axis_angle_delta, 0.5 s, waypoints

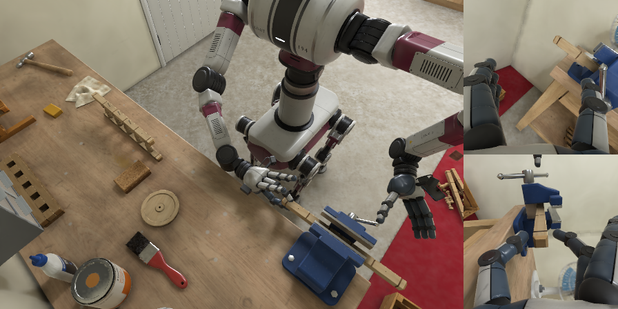R 564 303 873, 0 100 0, 0 0 100, 38, tips 0 -29 145, 23 100 131, 0 27 146, -23 100 131. L 400 586 846, 88 44 -20, 48 -79 37, 126, tips 0 75 145, 23 -74 147, 0 -75 147, -23 -74 147. Camera 892 441 1629, -38 -41 -83, -67 74 -6

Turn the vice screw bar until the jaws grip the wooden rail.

right position: 0.0 0.0 0.0; rotation: -0.45 -0.05 -0.89 0.2; gripper: 3.3; thumb: 0.0 0.4 0.0; index: 0.0 0.3 -0.2; middle: 0.0 -0.4 0.0; ring: 0.0 0.3 -0.2
left position: 0.1 -0.1 -0.2; rotation: -0.03 0.55 0.83 0.4; thumb: 0.0 0.0 0.0; index: 0.0 0.0 0.0; middle: 0.0 0.0 0.0; ring: 0.0 0.0 0.0
